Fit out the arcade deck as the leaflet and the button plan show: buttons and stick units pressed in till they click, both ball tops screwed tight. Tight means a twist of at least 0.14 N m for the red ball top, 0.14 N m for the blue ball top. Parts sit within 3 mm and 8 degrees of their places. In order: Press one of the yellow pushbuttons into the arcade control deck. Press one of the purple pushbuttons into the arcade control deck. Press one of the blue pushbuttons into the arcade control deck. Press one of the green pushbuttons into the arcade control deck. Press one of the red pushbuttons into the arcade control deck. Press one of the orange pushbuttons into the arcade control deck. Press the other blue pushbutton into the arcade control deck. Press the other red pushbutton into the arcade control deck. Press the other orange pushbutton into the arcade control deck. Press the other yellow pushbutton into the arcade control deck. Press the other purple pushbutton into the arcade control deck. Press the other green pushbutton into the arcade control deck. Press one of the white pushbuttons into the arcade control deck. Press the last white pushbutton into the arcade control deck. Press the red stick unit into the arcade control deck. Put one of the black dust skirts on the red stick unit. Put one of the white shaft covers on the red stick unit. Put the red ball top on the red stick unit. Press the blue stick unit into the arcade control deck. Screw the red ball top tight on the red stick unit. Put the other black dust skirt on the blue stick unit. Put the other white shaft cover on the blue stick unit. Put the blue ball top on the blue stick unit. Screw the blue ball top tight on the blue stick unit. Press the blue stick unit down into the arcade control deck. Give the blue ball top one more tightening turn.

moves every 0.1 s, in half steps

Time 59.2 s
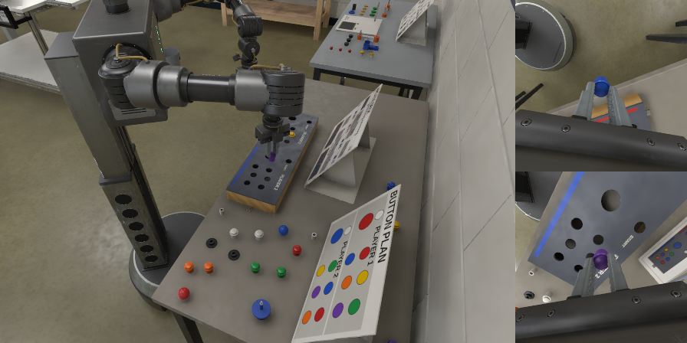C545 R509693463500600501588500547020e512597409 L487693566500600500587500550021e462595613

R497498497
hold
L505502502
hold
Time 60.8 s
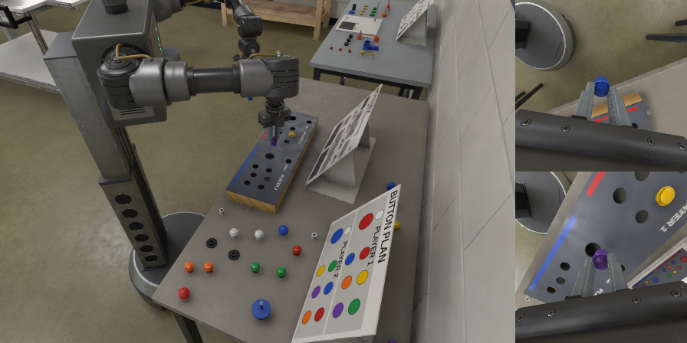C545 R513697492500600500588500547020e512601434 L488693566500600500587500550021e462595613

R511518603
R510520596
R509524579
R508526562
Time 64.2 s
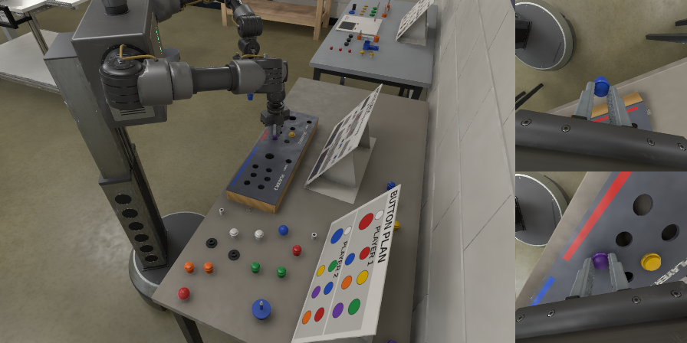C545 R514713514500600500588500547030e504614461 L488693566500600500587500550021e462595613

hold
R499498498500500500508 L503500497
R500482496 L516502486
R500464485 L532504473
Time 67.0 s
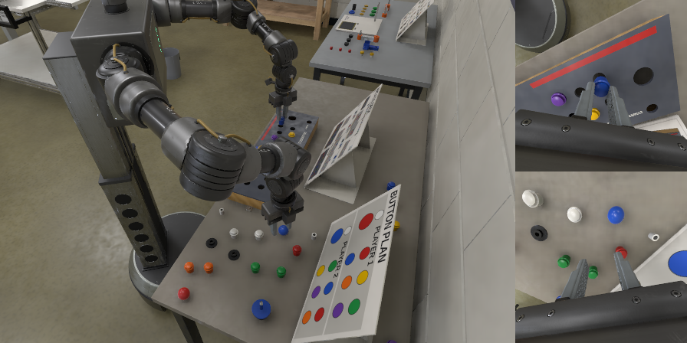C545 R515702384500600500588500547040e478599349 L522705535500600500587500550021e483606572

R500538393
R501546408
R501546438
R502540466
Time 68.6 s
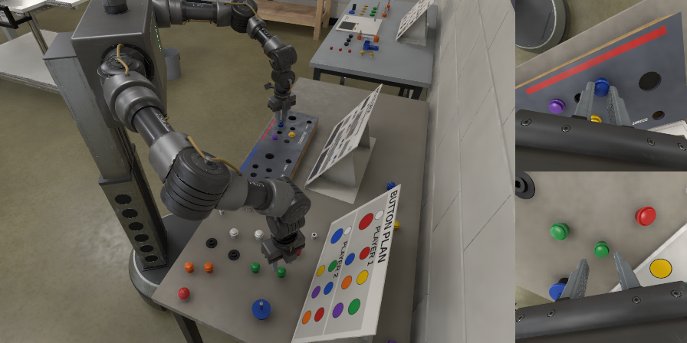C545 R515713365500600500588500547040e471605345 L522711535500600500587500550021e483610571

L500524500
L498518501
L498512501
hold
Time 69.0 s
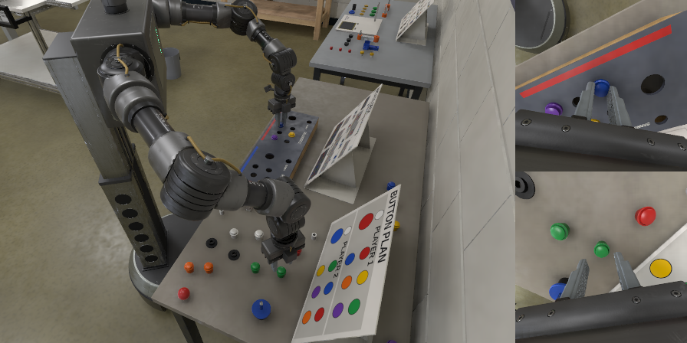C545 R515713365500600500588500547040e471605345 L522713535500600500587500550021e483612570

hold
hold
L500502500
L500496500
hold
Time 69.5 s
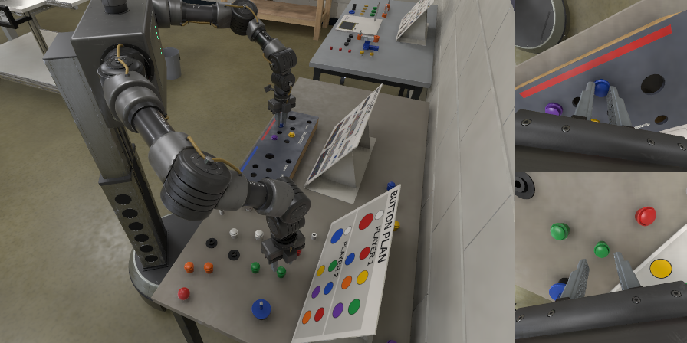C545 R515713365500600500588500547040e471605345 L522713535500600500587500550021e483612570

hold
hold
R497520503 L500496500500500500515
R498540505 L500496500500500500511
R498548505
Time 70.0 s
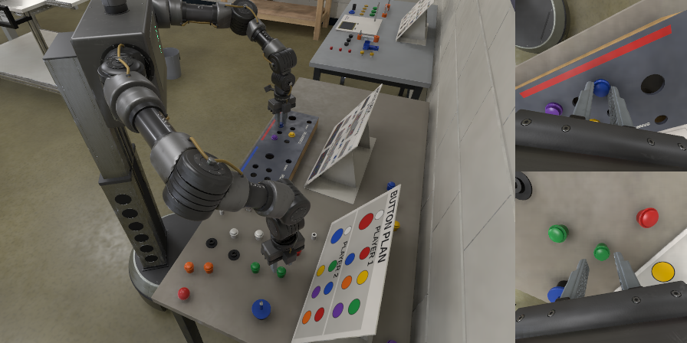C545 R515716365500600500588500547040e473607346 L522713535500600500587500550031e483612570

R501536502
R500520500 L498500501
R498510501500500500460 L498498501500498500508
L495482502500490500500
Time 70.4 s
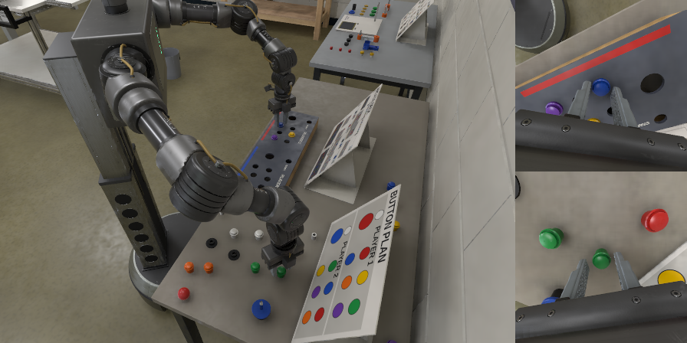C545 R515722365500600500588500547040e474609347 L522712535500600500587500550035e483611570

L488466503500480500500
R500500500 L467448510500474500500
L444440516500472500500
L423436523500472500500
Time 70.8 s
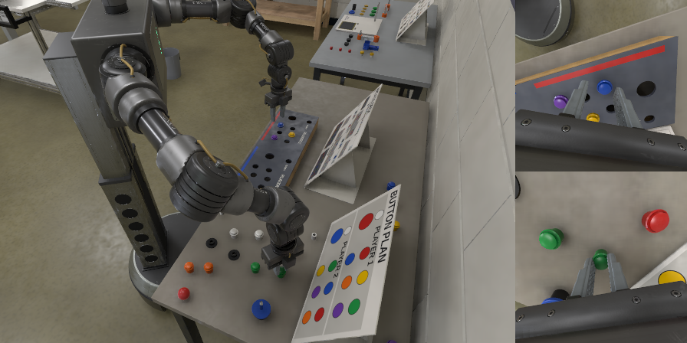C545 R515722366500600500588500547020e474609348 L516704536500600500578500562040e482607578

L410438525500472500500
L407442526500474500500e474458570
L405444527501472502500e474442560
Re503496501 L403446528501472502500e474440555
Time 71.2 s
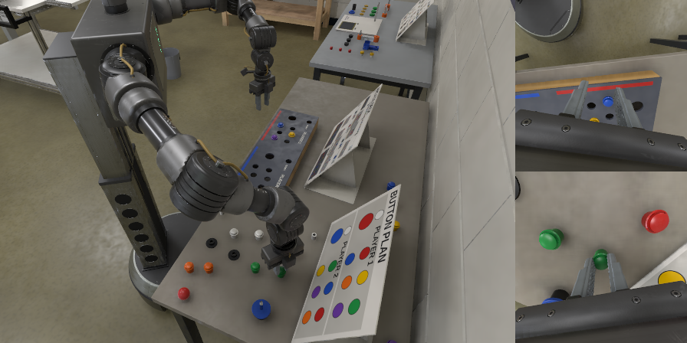C545 R515722366500600500588500547020e474609348 L500693541501600500566499575040e477598591

L401450529501472502500e471450552
L407454526499472503500e472446541
L417460524499472503500e475448528
L434468519501476502500e482458519
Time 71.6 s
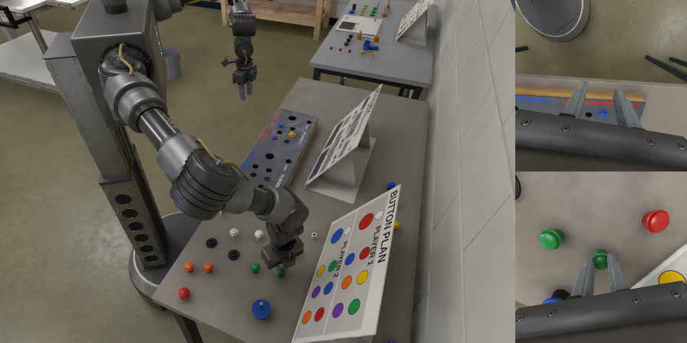C545 R515722366500600500588500547020e475609348 L482684546501600500551500586040e471588600

L455480511501484502500
L475490507501492502500
hold
hold
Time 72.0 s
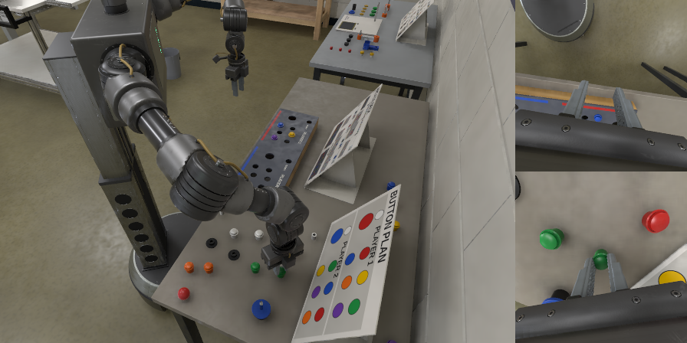C545 R515722366500600500588500547020e475609348 L476681548501600500544500590040e470585602

hold
hold
R501480502
R501458508
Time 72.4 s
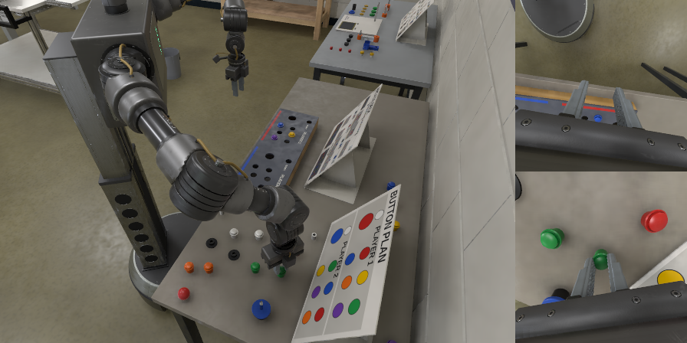C545 R515720366500600500588500547020e474609347 L476681548500600500544500590040e470585602

R503432531
R504422557
R506424587
R510438605
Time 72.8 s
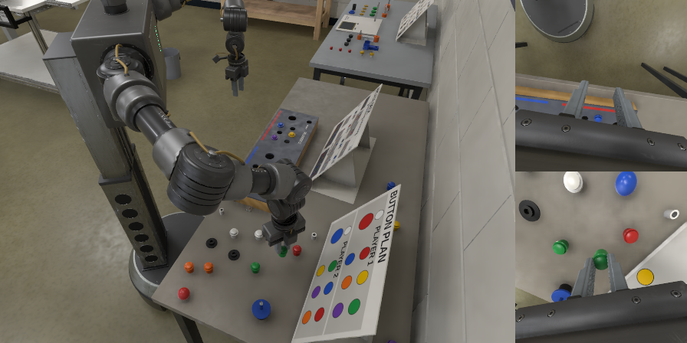C545 R516706377501600500588499547020e474603347 L476681548500600500544500590040e470585602

R510454616e557480545
R511466618e564482555
R511472622e568486564
R509476623e569492570
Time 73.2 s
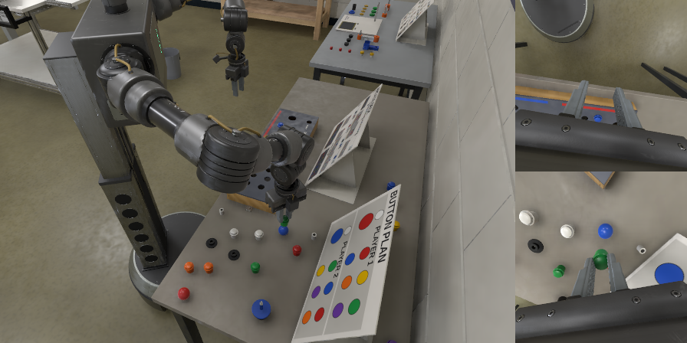C545 R518699400500600500588500547020e485600356 L476681548500600500544500590040e470585602

R510480625e570494578
R510484625e569496585
R510488625e565496592
R512490624
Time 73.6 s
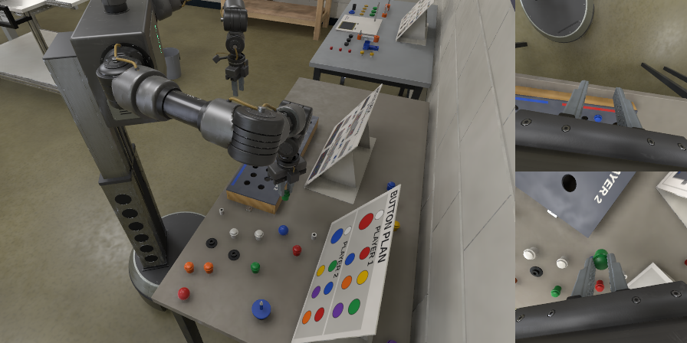C545 R520697424500600500588500547020e498599372 L476681548500600500544500590040e470585601

R512492624
R512494624
R510494625
R510496625
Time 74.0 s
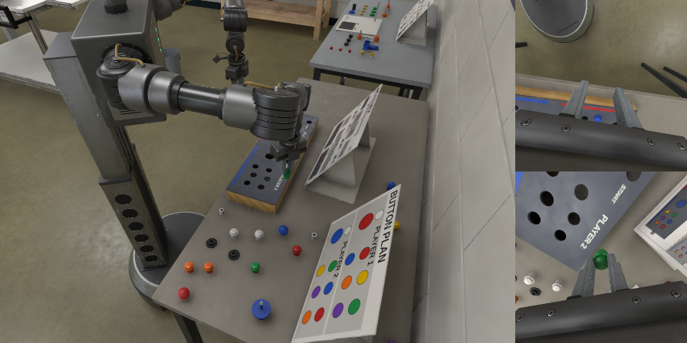C545 R523695447500600500588500547020e508600392 L476681548500600500544500590040e470585601

R510496625e532500617
R510498625e525500620
R512500624e514500619
R512502624
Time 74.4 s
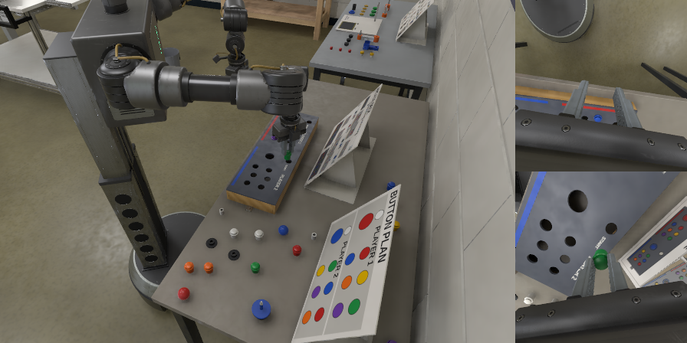C545 R525695471500600500588501547020e512600415 L476681548500600500544500590040e470585602

R511506622
R509508623
R509514619
R508520612
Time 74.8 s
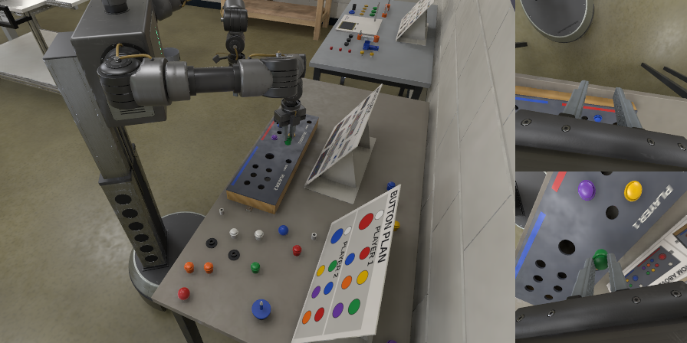C545 R527697494499600500588501547020e511603438 L476681548500600500544500590040e470585601

R507528595
R507532574
R505534546
R504530524
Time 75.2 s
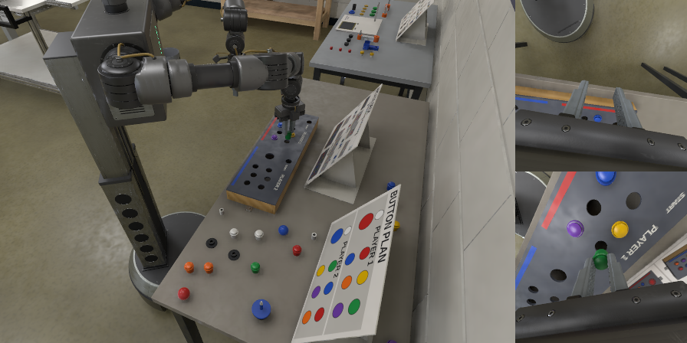C545 R528703507499600500588501547020e507608455 L476681548500600500544500590040e470585602

R501520508
hold
hold
hold
R496504502
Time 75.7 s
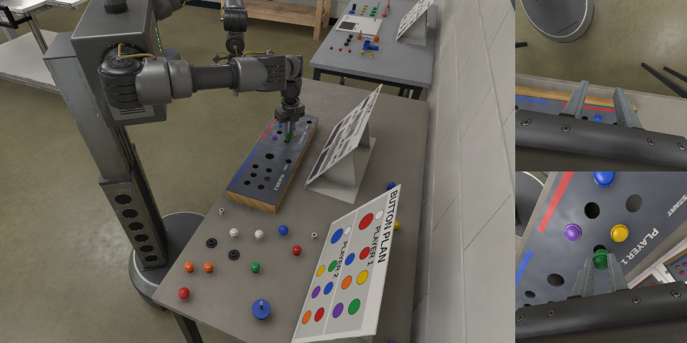C545 R528705508500600500588500547020e506610457 L476681548500600500544500590040e470585602

R495508502
R495516502
R498520501
R500524500
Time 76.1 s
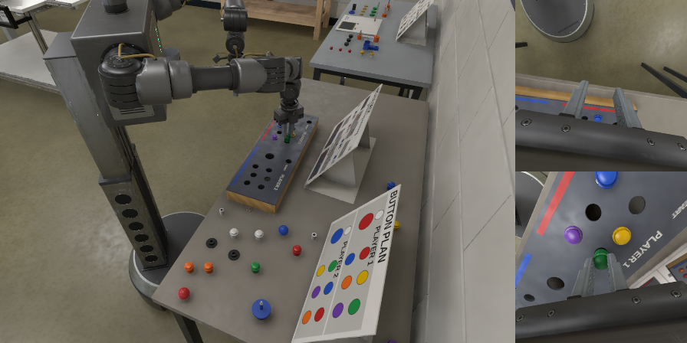C545 R527708508500600500588500547020e505612458 L476681548500600500544500590040e470585602

R500524500
R500526500
R500526500
R500520500
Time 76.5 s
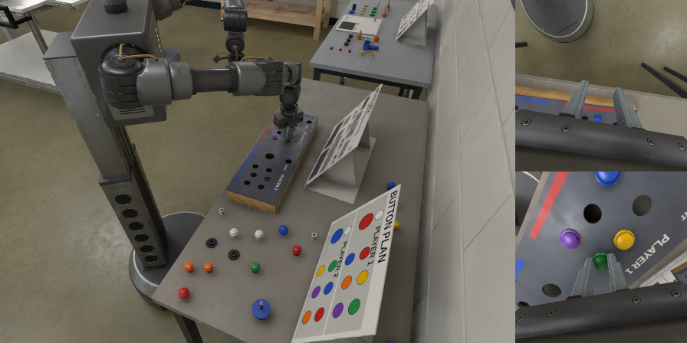C545 R527712508500600500588500547020e504616459 L476681548500600500544500590040e470585602

R500512500
hold
hold
hold
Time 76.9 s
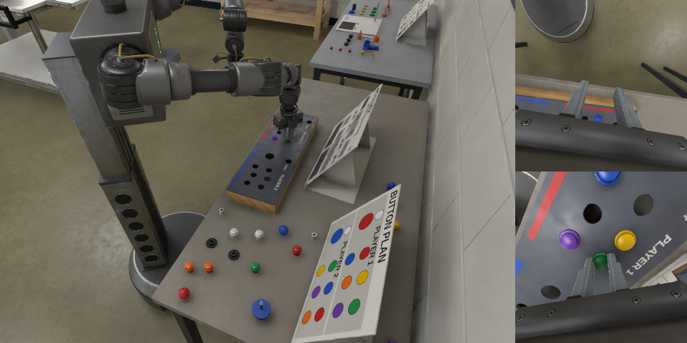C545 R527713508500600500588500547020e504616459 L476681548500600500544500590040e470585602

R500502500
R500496500
hold
hold
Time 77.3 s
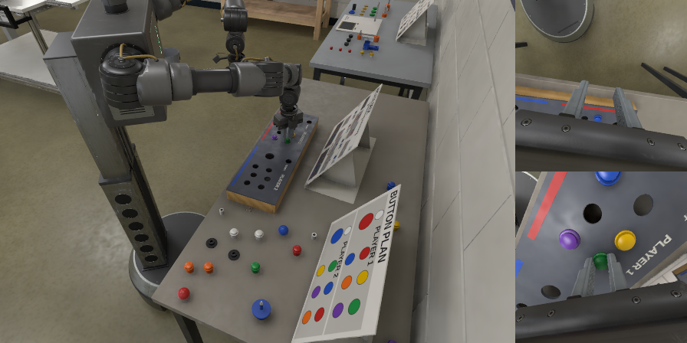C545 R527713508500600500588500547020e504616459 L476681548500600500544500590040e470585602

hold
R500496500500500500514
R500496500500500500512
hold
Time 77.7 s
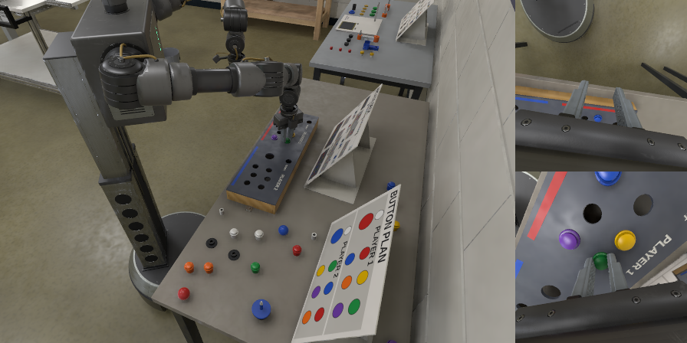C545 R527713508500600500588500547024e504616459 L476681548500600500544500590040e470585602

R500496500
R499496498500500500506
R498482496
R495464489500502500500
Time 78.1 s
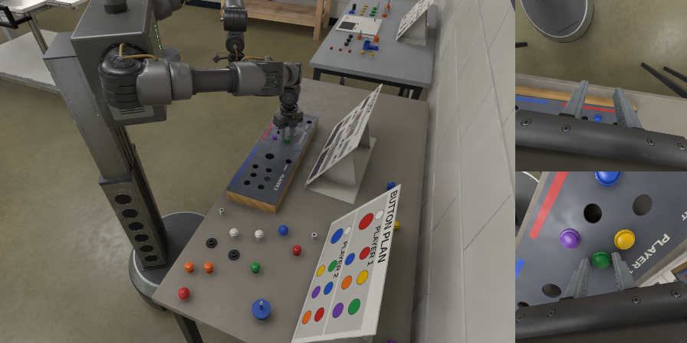C545 R527711508500600500588500547040e505615458 L476681548500600500544500590040e470585602

R483452466500504500500e526460449
R467452436500504500500e533458413
R456462410e533466393
R450472398501504502500
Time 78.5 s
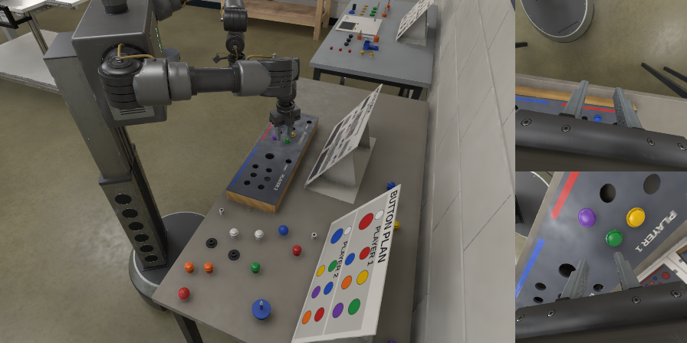C545 R522703498501600500589499545040e510608444 L476681548500600500544500590040e470585602

R448482394
R445492391
R446494393498502501500
R446498393498504501500
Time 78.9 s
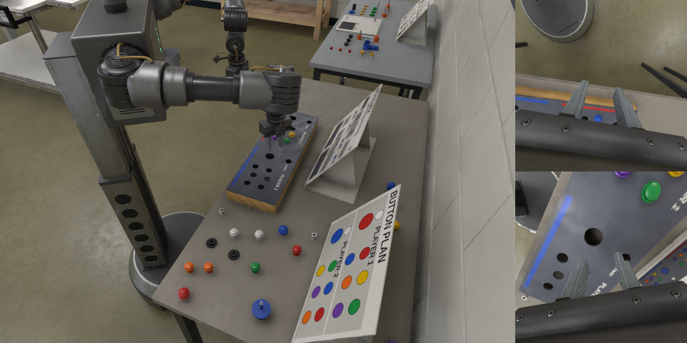C545 R512700478500600500590499543040e512606423 L476681548500600500544500590040e470585602

R446500393
R446502393501504502500e488496400
R445502391e483494398
R445504391499504503500e478500401
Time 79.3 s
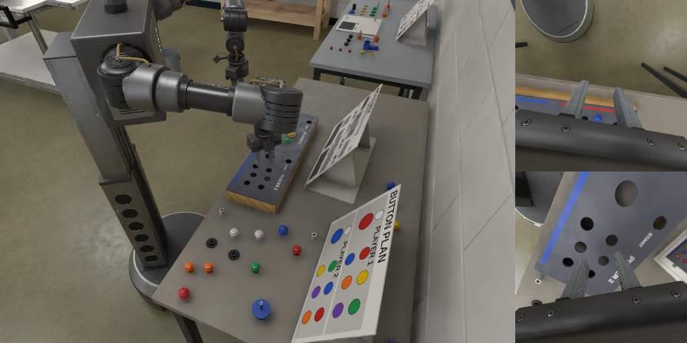C545 R502700458500600501591499541040e510606403 L476681548500600500544500590040e470585602

R445504395
R446506395498504501500
R449506400
R453506409500504500500
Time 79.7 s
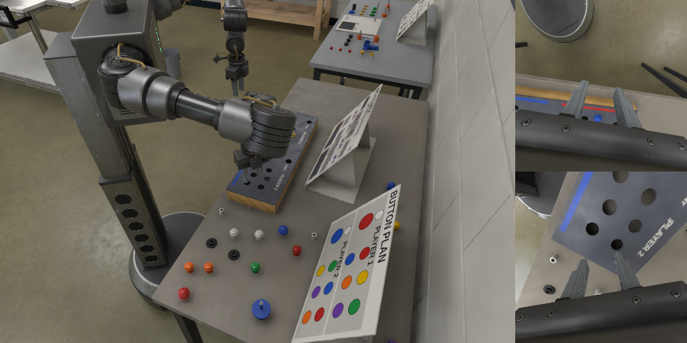C545 R492701438500600500592500539040e504607384 L476681548500600500544500590040e470585602

R465504430
R476504451
R488502477
hold
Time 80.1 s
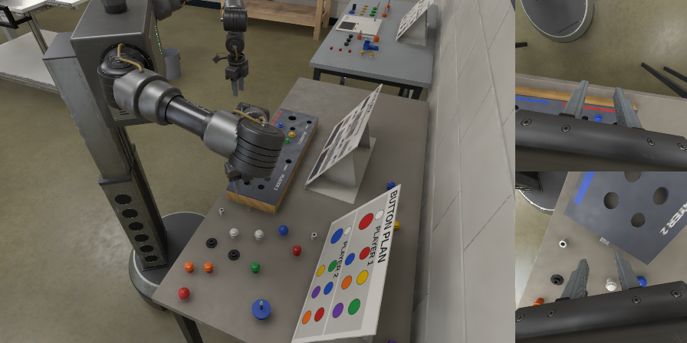C545 R486702427500600500593500538040e498608373 L476681548500600500544500590040e470585602

hold
R500500500
hold
B503500498
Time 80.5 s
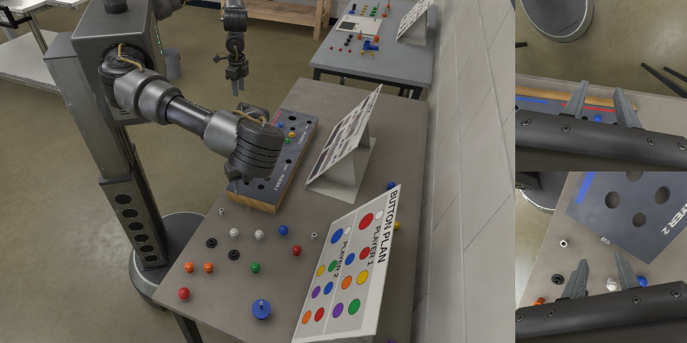C545 R486702427500600500592500538040e498608373 L476681548500600500544500590040e470585602

B510500494
B521500487
B533499477
B544498466
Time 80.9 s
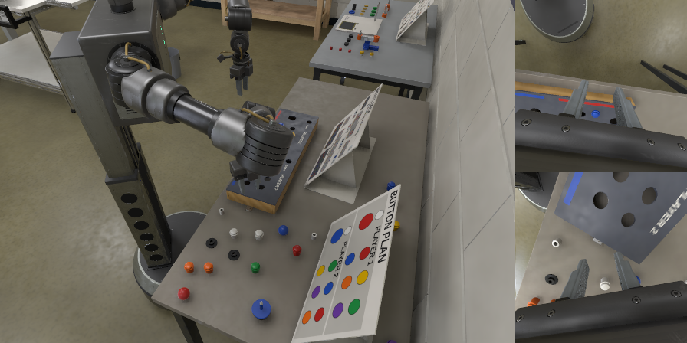C545 R492702428501600500593499537040e505608374 L483680549501600500545499589040e479585602

R507504497 L510502498 B553497460
L506500495 B561496458
B565496457
B569495457
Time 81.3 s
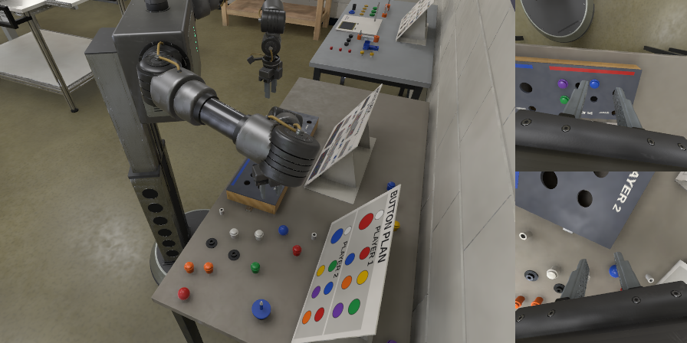C545 R511702421500600500596500528040e516608367 L514681542500600500554500584040e514585597

B570495458
B568495461
B565496466
B560496469
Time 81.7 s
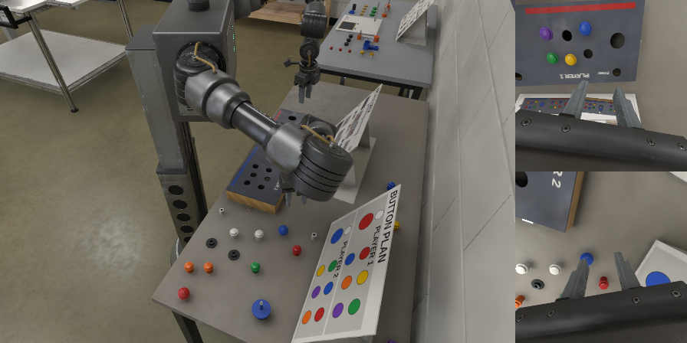C545 R531702413500600500599500516040e530608357 L549681532500600500564500577040e554585586

B552497474
B543497480
R496498502 B532498487
L493498503 B521498492
